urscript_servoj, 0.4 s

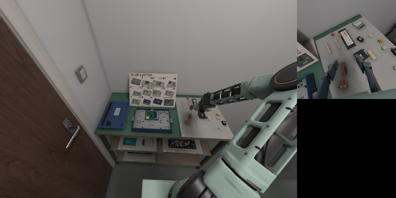R joints 53 48 37 112 -113 18 -89, 590 -221 103, 52 -15 -84, -27 -96 0, 66. Torso joints 411. Base. Head 2 43. Camera 3 137 753, 73 3 -68, 3 -100 0
servoj([0.9212, 0.8381, 0.6407, 1.9542, -1.9762, 0.3202, -1.5528])
rq_move(132)
set_torso([0.411])
set_base([0.000, 0.000, 0.0000])
set_head([0.0348, 0.7512])

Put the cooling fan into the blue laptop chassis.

servoj([0.8658, 0.8067, 0.4733, 1.8832, -1.6144, 0.1131, -2.0060])
set_torso([0.412])
set_base([0.000, 0.000, 0.0001])
set_head([0.0368, 0.7512])
